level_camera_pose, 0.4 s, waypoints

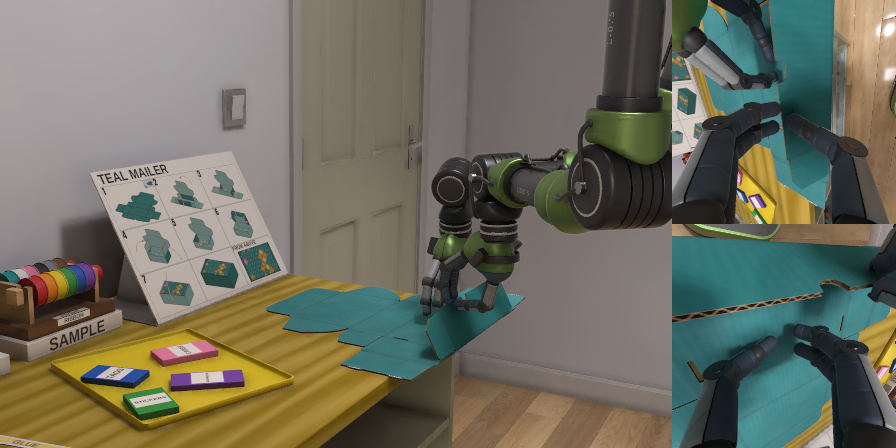R 186 454 1461, -26 89 -38, -43 -46 -77, 16, tips 0 -15 144, 12 18 146, -12 18 146. L 205 407 1373, -41 79 45, 56 61 -56, 6, tips 0 11 140, 12 -12 143, -12 -12 143. Base. Camera 478, 0 20 98, 100 -1 0
R546613615474589462457454423016t500500500i500500500m500500500 L551602593459579545556561444006t500500500i500500500m500500500 B500500500

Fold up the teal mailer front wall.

R547616615474588461457453423048t500468505 L557601584461575554548566443037t500518506i500486503m500485503 B500499500
